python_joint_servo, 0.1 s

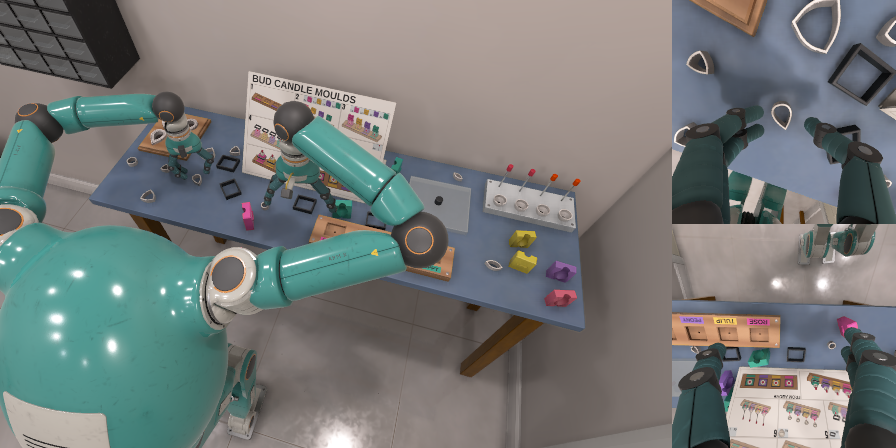R joints 130 103 -68 133 124 -101 -27, 332 -280 211, 0 0 -100, 0 100 0, 126, tips 0 -75 146, 12 74 147, -12 74 147. L joints 108 53 -68 104 -90 93 6, 496 85 45, 1 0 -100, 36 -93 0, 45, tips 0 32 145, 12 -30 147, -12 -30 146. Torso joints 366. Base. Camera -185 -442 929, 55 8 -83, 19 -98 3
right.servo_j([2.264, 1.805, -1.179, 2.327, 2.160, -1.755, -0.468])
right.gripper.move(0.126)
right.move_thumb(0.000, -0.075, 0.146)
right.move_index(0.012, 0.074, 0.147)
right.move_middle(-0.012, 0.074, 0.147)
left.servo_j([1.879, 0.918, -1.190, 1.808, -1.573, 1.621, 0.101])
left.gripper.move(0.045)
left.move_thumb(0.000, 0.032, 0.145)
left.move_index(0.012, -0.030, 0.147)
left.move_middle(-0.012, -0.030, 0.146)
torso.move(0.366)
base.move(0.000, 0.000, 0.000)

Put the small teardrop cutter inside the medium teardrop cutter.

left.servo_j([1.869, 0.916, -1.195, 1.808, -1.583, 1.612, 0.100])
left.gripper.move(0.039)
left.move_thumb(0.000, 0.027, 0.145)
left.move_index(0.012, -0.025, 0.147)
left.move_middle(-0.012, -0.026, 0.146)
